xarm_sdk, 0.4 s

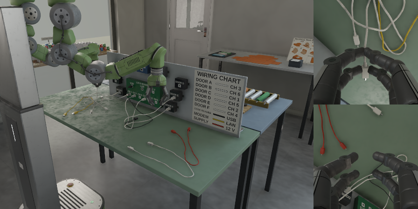R 350 -507 186, 0 1 -100, -71 70 0, 24, tips 18 -20 147, 18 20 147, -18 20 147, -18 -20 146. L 494 191 101, 1 0 -100, -76 65 -1, 0, tips 19 2 146, 18 -7 146, -18 -12 145, -18 11 145. Base. Camera -577 -1303 665, 70 60 -37, 65 -76 0
right.set_servo_cartesian([350.4, -506.5, 186.0, 179.9, 0.4, -134.5])
right.set_gripper_position(160)
right.move_thumb(18.2, -19.9, 146.7)
right.move_index(18.4, 19.9, 146.5)
right.move_middle(-18.4, 19.9, 146.7)
right.move_ring(-18.4, -20.2, 146.5)
left.set_servo_cartesian([494.4, 191.2, 101.3, -179.5, 0.5, -130.2])
left.set_gripper_position(0)
left.move_thumb(18.5, 1.7, 146.1)
left.move_index(18.4, -7.0, 146.5)
left.move_middle(-18.4, -12.3, 145.1)
left.move_ring(-18.4, 10.9, 145.2)
base.move(0.0, 0.0, 0.0)

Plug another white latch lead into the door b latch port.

right.set_servo_cartesian([350.5, -506.8, 185.9, 179.9, 0.5, -134.5])
right.move_thumb(18.2, -20.7, 146.9)
right.move_index(18.4, 20.6, 146.5)
right.move_middle(-18.4, 20.2, 146.6)
right.move_ring(-18.4, -20.5, 146.4)
left.set_servo_cartesian([461.9, 114.5, 149.1, -179.7, 0.6, -166.7])
left.move_thumb(18.6, -31.1, 120.8)
left.move_index(18.4, 38.4, 109.0)
left.move_middle(-18.4, 30.7, 114.1)
left.move_ring(-18.4, -31.4, 113.6)
base.move(0.1, 0.0, 0.0)
